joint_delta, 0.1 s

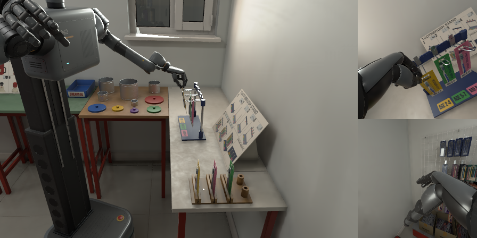R joints -31 66 80 144 -116 82 -97, 393 -374 672, 75 11 -65, 45 -80 39, 96, tips 17 -13 122, 29 106 123, 6 107 125, -18 107 121. L joints -50 58 11 111 11 -12 64, 384 550 242, 33 -4 -94, -88 -36 -30, 0, tips 17 -42 123, 24 -55 124, 6 -54 124, -14 -43 56. Torso joints 869. Base. Camera 828 -818 772, -28 84 -47, 94 33 3

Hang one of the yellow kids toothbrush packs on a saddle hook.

R500499500500500500499500 L521509489484507498500500t507463479i498520490m500519488r500500500 B500500500
